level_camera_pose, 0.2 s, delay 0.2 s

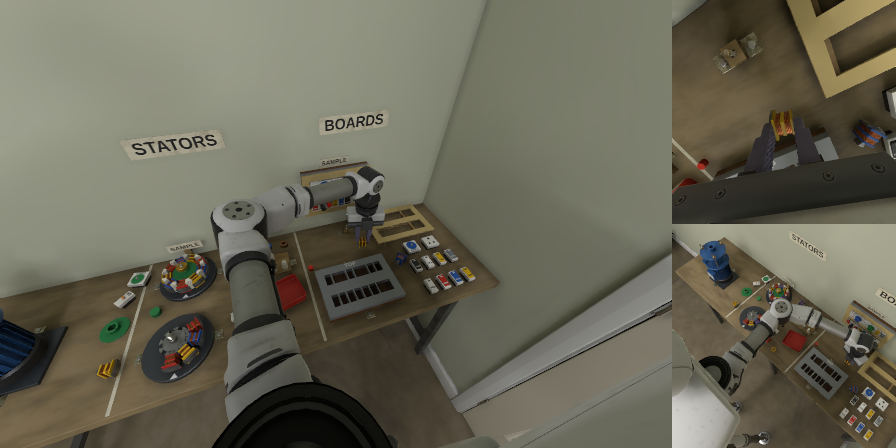R 89 576 551, -1 100 0, 100 1 7, 24. Base. Camera 641, 0 68 73, 100 0 0
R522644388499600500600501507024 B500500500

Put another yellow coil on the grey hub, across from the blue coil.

R511631380499600500599501512000
